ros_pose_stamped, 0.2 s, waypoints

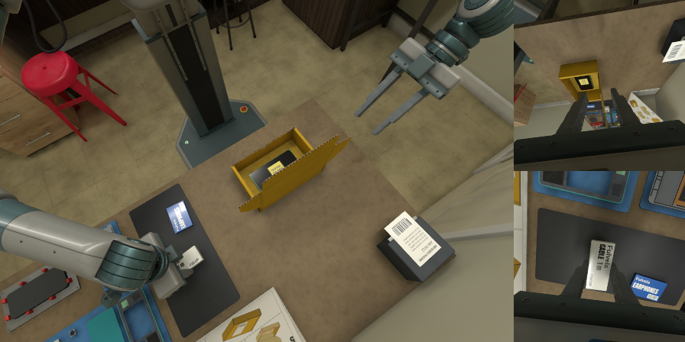R 614 -356 47, 1 0 -100, -100 -5 -1, 44. L 607 216 218, 0 -65 -76, 100 -1 0, 50. Base. Camera 737 -153 718, -33 15 -93, 55 84 -6
right_pose: {position: {x: 0.6139, y: -0.3560, z: 0.0471}, orientation: {x: -0.726, y: 0.687, z: -0.007, w: 0.003}}
right_gripper: {position: 0.0439}
left_pose: {position: {x: 0.6070, y: 0.2162, z: 0.2176}, orientation: {x: 0.666, y: 0.662, z: -0.245, w: 0.243}}
left_gripper: {position: 0.0497}
base: {forward: 0.0000, left: 0.0000, turn_left: 0.000}

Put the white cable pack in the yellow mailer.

right_pose: {position: {x: 0.5773, y: -0.3082, z: 0.0812}, orientation: {x: -0.730, y: 0.683, z: -0.005, w: 0.002}}
right_gripper: {position: 0.0343}
left_pose: {position: {x: 0.6069, y: 0.2169, z: 0.2176}, orientation: {x: 0.665, y: 0.663, z: -0.244, w: 0.243}}
base: {forward: 0.0004, left: 0.0000, turn_left: -0.001}
